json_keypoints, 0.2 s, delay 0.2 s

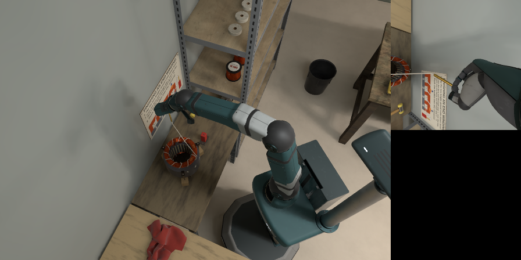R 381 -469 1409, -24 -51 -83, 97 -20 -16, 0, tips 18 38 106, 19 51 108, 7 45 63. Base. Camera 444 246 2517, -11 -46 -88, -94 35 -6
{"arm": {"points": [410.0, -408.2, 1508.2, 371.1, -466.7, 1410.5, 390.4, -470.8, 1407.3], "thumb": [17.7, 37.9, 106.0], "index": [19.1, 51.5, 107.9], "middle": [6.7, 44.5, 62.8]}, "base": [0.0, 0.0, 0.000]}

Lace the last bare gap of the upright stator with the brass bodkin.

{"arm": {"points": [423.4, -394.8, 1601.1, 402.4, -495.0, 1537.8, 422.0, -494.8, 1534.1], "thumb": [17.8, 42.5, 103.9], "index": [19.9, 46.5, 104.7], "middle": [6.6, 44.6, 62.7]}, "base": [-0.1, 0.0, 0.000]}
